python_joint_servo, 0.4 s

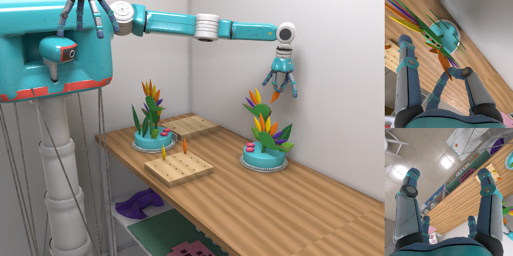R joints 105 18 -50 69 97 -115 -12, 420 21 603, 0 0 -100, 0 100 0, 126, tips 0 -73 123, 72 0 123, 0 72 123, -72 0 123. L joints 46 72 -29 28 -109 92 52, 393 749 322, -4 -1 -100, -1 100 0, 0, tips 0 6 122, 84 0 118, 0 -5 123, -76 0 121. Torso joints 679. Base. Camera 1397 -325 738, -77 52 -37, 56 83 -1
right.servo_j([1.836, 0.308, -0.880, 1.210, 1.693, -2.011, -0.211])
right.gripper.move(0.126)
right.move_thumb(0.000, -0.073, 0.123)
right.move_index(0.072, 0.000, 0.123)
right.move_middle(0.000, 0.072, 0.123)
right.move_ring(-0.072, 0.000, 0.123)
left.servo_j([0.806, 1.250, -0.500, 0.483, -1.897, 1.600, 0.910])
left.gripper.move(0.000)
left.move_thumb(0.000, 0.006, 0.122)
left.move_index(0.084, 0.000, 0.118)
left.move_middle(0.000, -0.005, 0.123)
left.move_ring(-0.076, 0.000, 0.121)
torso.move(0.679)
base.move(0.000, 0.000, 0.000)

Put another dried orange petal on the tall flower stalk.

right.servo_j([1.836, 0.307, -0.881, 1.207, 1.693, -2.011, -0.213])
left.servo_j([0.792, 1.224, -0.508, 0.456, -1.902, 1.555, 0.910])
left.move_thumb(0.000, -0.009, 0.112)
left.move_index(0.085, 0.000, 0.118)
left.move_middle(0.000, 0.017, 0.106)
